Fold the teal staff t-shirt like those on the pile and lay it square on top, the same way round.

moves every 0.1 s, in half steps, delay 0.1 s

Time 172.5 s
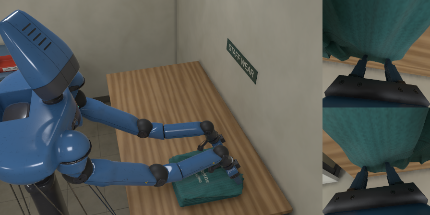C538 R587825524544589511475500597051e489771484 L575825568544589512475500597050e469770558

R500512500 L502510500
R502512500 L502510500
R502512500 L500512500
R500514500 L500514500
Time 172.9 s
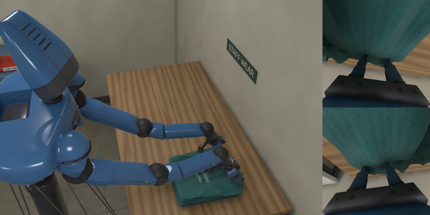C538 R587828524544589511475500597051e489769484 L575828568544589512475500597050e470769558

R502500500 L502500502
hold
hold
L500502500
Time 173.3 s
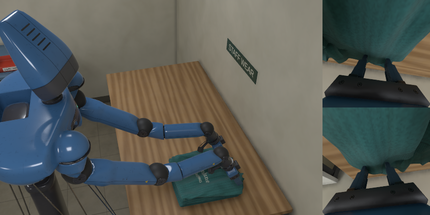C538 R588828524544589512475500597051e489769484 L575828568544589512475500597050e470768558

hold
hold
hold
L502506502
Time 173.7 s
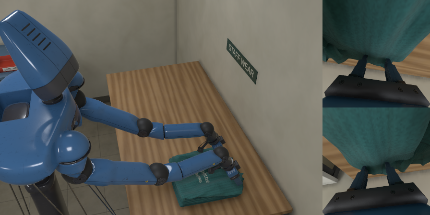C538 R588827524544589511475500597051e489769484 L575827568544589512475500597050e470769558

L502508502
R502504502 L502508502
R502504502
L502508502
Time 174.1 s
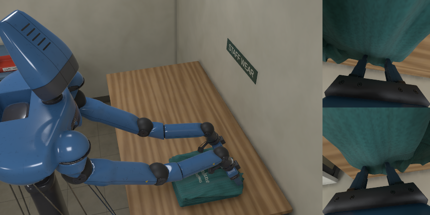C538 R588827524544589511475500597051e490769484 L575828568544589512475500597050e470768558

R502506500
L502510502
hold
hold
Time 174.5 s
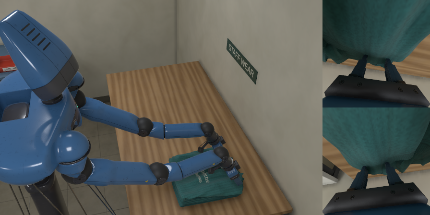C538 R588827524544589511475500597051e490769484 L576828568544589512475500597050e470767558

hold
R504506502
hold
hold
hold
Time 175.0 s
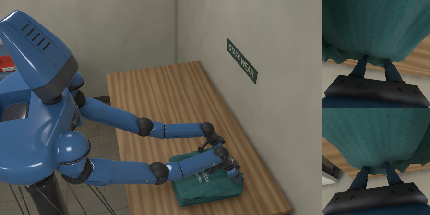C538 R588828524544589511475500597051e490768484 L576828568544589512475500597050e471767559

hold
R502506500500500500490 L502510502498500502490
R502506500500500500490 L504510502498500502490
R504506500500500500490 L504510502500500500490
hold
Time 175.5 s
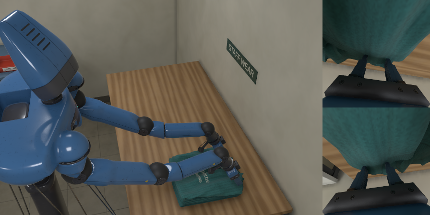C538 R588828524544589512475500597051e490769484 L576828568544589512475500597049e471766559

R502506500500500500490 L502510500500500500490
R502506500498500500490 L500510498498500500490
R504506498498500502490 L500510496498500500490
R502506498500500502490 L502510498498500502490
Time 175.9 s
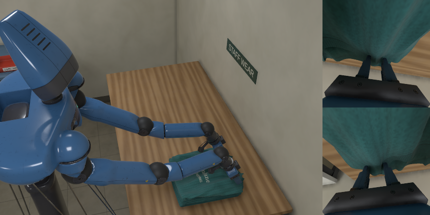C538 R588828525544589512475500597041e490769484 L576828569544589512474500597026e471767559

L502510498498500502490
R502508498498500500490 L502510498500500500490
R502506498498500500490 L500512498500500500492
R502506498500500500490 L500512498498500502492
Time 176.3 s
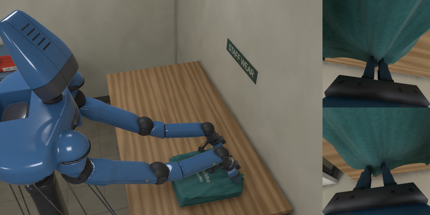C538 R588828525544589512475499597032e490768484 L576828569544589512474499597011e471766559

L500512500498500502495
R502508498498500500490 L500512500500500500495
R502508498498500500490 L500512500
R502508498498500502490
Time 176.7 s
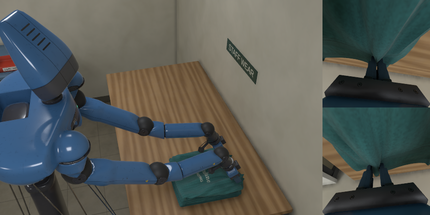C538 R588828525544589512475499597023e490768484 L576828569545589512474499597008e471766559

L502514500498500502500
hold
R502508498500500500493 L500512500
R502508498500500500493
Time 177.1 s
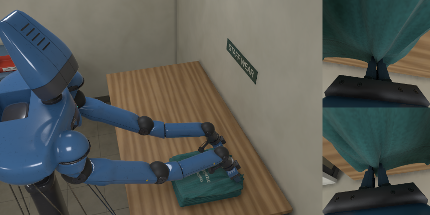C538 R588827525544589512475499597015e490768484 L576828569544589512474500597008e471766559

R502508498500500500493
hold
R502510498498500502494
R502510498498500502495
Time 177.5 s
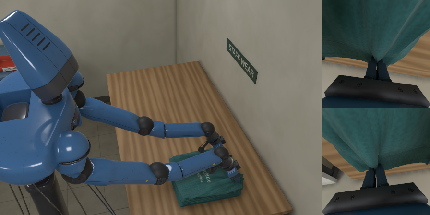C538 R588827525544589512475499597009e490768484 L576828568544589512474500597008e471766559

R502508498
hold
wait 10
R498506498498500498500 L500508500500500500500
R496502496 L496502500
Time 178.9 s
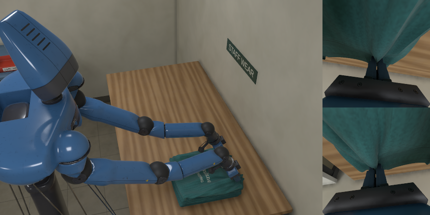C538 R588827525544589512475499597008e490768484 L576828568544589512474500597008e471766559

R492494496500500496500 L492494498500500498500
R486486493500500496500 L488486497502500496500
R482476493500500494500 L482476495502500494500
R480468493502500492500 L478468495502500492500
